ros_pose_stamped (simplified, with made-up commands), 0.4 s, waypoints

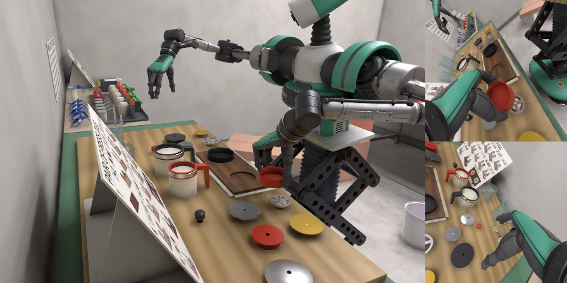R 513 -277 224, 0 0 -100, 77 64 0, 96, tips 15 -13 123, 23 106 124, 6 106 126, -10 41 66, -21 39 59. L 374 251 109, 0 1 -100, -9 100 1, 71, tips 15 -3 124, 24 -89 125, 6 -88 125, -10 -43 56, -22 -42 51. Base. Camera 799 831 466, -38 -85 -36, -92 40 1
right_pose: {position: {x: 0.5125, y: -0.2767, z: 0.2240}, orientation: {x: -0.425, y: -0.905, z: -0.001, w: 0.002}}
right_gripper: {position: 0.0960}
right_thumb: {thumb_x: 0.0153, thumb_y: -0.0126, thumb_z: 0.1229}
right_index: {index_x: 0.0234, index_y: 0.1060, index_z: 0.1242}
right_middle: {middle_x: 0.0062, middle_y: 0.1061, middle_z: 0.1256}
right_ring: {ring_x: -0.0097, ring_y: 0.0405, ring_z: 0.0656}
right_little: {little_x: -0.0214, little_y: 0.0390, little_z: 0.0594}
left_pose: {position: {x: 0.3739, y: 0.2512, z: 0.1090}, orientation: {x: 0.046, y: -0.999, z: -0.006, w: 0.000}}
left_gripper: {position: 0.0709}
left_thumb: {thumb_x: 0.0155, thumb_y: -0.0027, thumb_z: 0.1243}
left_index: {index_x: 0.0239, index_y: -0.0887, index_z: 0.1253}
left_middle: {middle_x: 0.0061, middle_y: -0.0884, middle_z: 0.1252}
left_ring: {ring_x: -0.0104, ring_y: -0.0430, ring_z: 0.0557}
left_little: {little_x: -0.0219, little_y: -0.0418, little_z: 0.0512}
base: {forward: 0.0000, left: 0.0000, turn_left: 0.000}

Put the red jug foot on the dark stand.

right_pose: {position: {x: 0.5123, y: -0.2765, z: 0.2243}, orientation: {x: -0.425, y: -0.905, z: -0.001, w: 0.003}}
right_thumb: {thumb_x: 0.0154, thumb_y: -0.0126, thumb_z: 0.1230}
right_index: {index_x: 0.0243, index_y: 0.1059, index_z: 0.1243}
right_middle: {middle_x: 0.0062, middle_y: 0.1063, middle_z: 0.1256}
right_ring: {ring_x: -0.0097, ring_y: 0.0406, ring_z: 0.0651}
right_little: {little_x: -0.0214, little_y: 0.0391, little_z: 0.0591}
left_pose: {position: {x: 0.3813, y: 0.1528, z: 0.0926}, orientation: {x: 0.013, y: -1.000, z: 0.000, w: -0.002}}
left_gripper: {position: 0.0562}
left_thumb: {thumb_x: 0.0154, thumb_y: -0.0128, thumb_z: 0.1247}
left_index: {index_x: 0.0236, index_y: -0.0836, index_z: 0.1255}
left_middle: {middle_x: 0.0060, middle_y: -0.0831, middle_z: 0.1244}
left_ring: {ring_x: -0.0106, ring_y: -0.0434, ring_z: 0.0555}
left_little: {little_x: -0.0212, little_y: -0.0409, little_z: 0.0519}
